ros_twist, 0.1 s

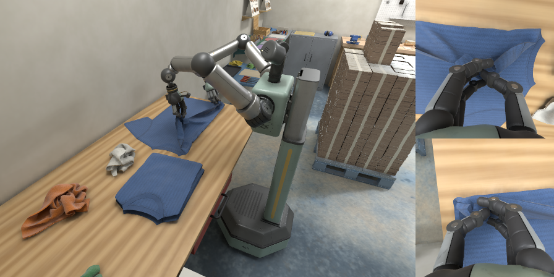R 437 -190 928, -49 6 -87, 3 100 5, 0, tips 0 1 139, 23 -4 140, 0 17 148, -23 7 145. L 503 217 986, -26 -3 -96, -1 100 -2, 0, tips 0 1 141, 23 6 140, 0 -15 148, -23 -1 143. Base. Camera -92 1263 1635, 31 -77 -55, -92 -39 3

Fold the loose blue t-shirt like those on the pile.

right_twist: {linear: {x: 0.033, y: 0.006, z: -0.036}, angular: {x: 0.05, y: 0.23, z: 0.00}}
right_gripper: {position: 0.000}
right_thumb: {thumb_x: 0.000, thumb_y: 0.000, thumb_z: 0.000}
right_index: {index_x: 0.000, index_y: 0.000, index_z: 0.000}
right_middle: {middle_x: 0.000, middle_y: 0.000, middle_z: 0.000}
right_ring: {ring_x: 0.000, ring_y: 0.000, ring_z: 0.000}
left_twist: {linear: {x: 0.085, y: -0.003, z: -0.094}, angular: {x: -0.02, y: 0.16, z: 0.00}}
left_gripper: {position: 0.000}
left_thumb: {thumb_x: 0.000, thumb_y: 0.000, thumb_z: 0.000}
left_index: {index_x: 0.000, index_y: 0.000, index_z: 0.000}
left_middle: {middle_x: 0.000, middle_y: 0.000, middle_z: 0.000}
left_ring: {ring_x: 0.000, ring_y: 0.000, ring_z: 0.000}
cmd_vel: {linear: {x: 0.000, y: 0.000}, angular: {z: 0.00}}
